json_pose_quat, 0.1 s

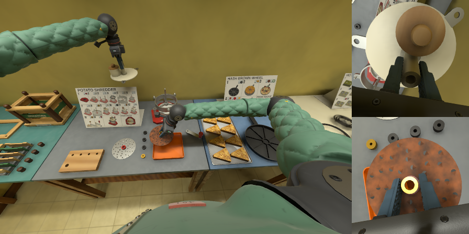R 572 -33 115, 8 48 -87, 99 -16 0, 28. L 942 134 401, 0 0 -100, 100 0 0, 24. Base. Head -14 47. Camera 144 -20 738, 65 -16 -74, -24 -97 0
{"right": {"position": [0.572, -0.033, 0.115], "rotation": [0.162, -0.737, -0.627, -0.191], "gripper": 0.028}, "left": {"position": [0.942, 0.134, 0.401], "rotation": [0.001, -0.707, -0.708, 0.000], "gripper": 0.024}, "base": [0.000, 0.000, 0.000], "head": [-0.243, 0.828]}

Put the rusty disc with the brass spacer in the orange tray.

{"right": {"position": [0.545, -0.025, 0.083], "rotation": [0.161, -0.742, -0.622, -0.192], "gripper": 0.000}, "left": {"position": [0.942, 0.134, 0.402], "rotation": [0.001, -0.707, -0.708, -0.001], "gripper": 0.000}}
